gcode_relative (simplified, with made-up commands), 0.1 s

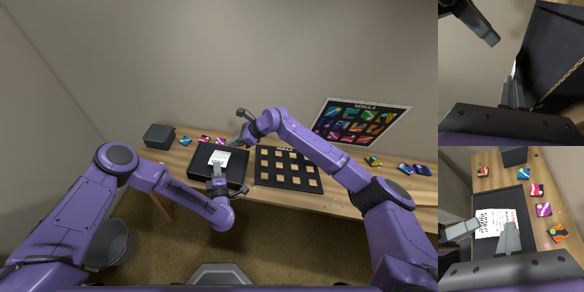R 585 -53 149, 16 62 -76, 97 -26 0, 0. L 504 8 104, 99 9 -14, -14 -1 -99, 0. Base. Head 0 50. Camera 127 0 679, 64 0 -77, 0 -100 0

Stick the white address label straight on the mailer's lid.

T1 G91 G1 X1.1 Y5.0 Z-7.1
T2 G91 G1 X-0.8 Y0.1 Z-5.7 A0.0 B0.0 C0.0 S0.0
